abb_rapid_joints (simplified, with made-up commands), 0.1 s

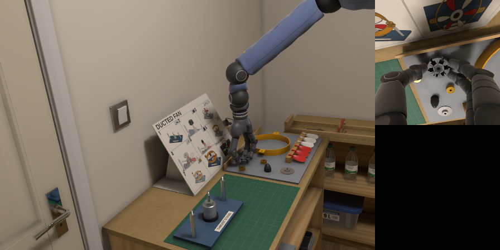R joints 90 49 -125 86 -56 1 -122, 767 -481 35, -1 -2 -100, -35 -94 3, 45, tips 0 -33 176, 15 34 177, -15 34 177. Torso joints 922. Base. Camera 359 820 705, 42 -84 -35, -91 -41 -10
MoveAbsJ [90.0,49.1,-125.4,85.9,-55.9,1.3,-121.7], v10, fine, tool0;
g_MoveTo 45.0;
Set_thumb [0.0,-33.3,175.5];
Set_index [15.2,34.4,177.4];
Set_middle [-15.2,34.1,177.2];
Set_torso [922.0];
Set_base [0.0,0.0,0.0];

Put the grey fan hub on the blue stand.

MoveAbsJ [91.0,49.6,-125.2,86.8,-57.0,1.4,-121.5], v80, fine, tool0;
g_MoveTo 30.2;
Set_thumb [0.0,-20.4,172.3];
Set_index [15.2,24.3,175.4];
Set_middle [-15.2,24.5,175.4];
Set_base [-0.1,0.2,0.0];
